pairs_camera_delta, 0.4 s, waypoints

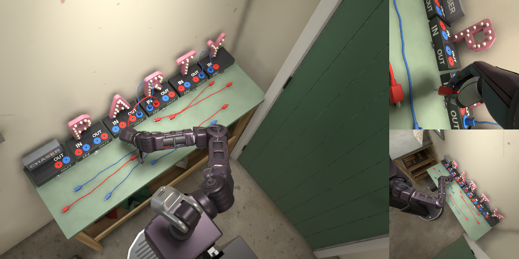R -283 38 1459, -8 4 100, -94 -35 -6, 6, tips 10 29 105, 21 47 106, 5 46 105, -8 35 47, -18 35 43. Base. Camera 2285, 11 -41 -90

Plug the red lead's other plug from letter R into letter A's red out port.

position x=+36 y=-21 z=+0 rotation rx=+20.4 ry=-6.3 rz=-15.6 grip=-6 thumb thumb_x=+5 thumb_y=+20 thumb_z=-7 index index_x=-3 index_y=-11 index_z=-4 middle middle_x=-1 middle_y=-9 middle_z=-5 ring ring_x=+0 ring_y=+0 ring_z=+1 little little_x=+0 little_y=+0 little_z=+0 | base forward=+0 left=+0 turn_left=+0.0
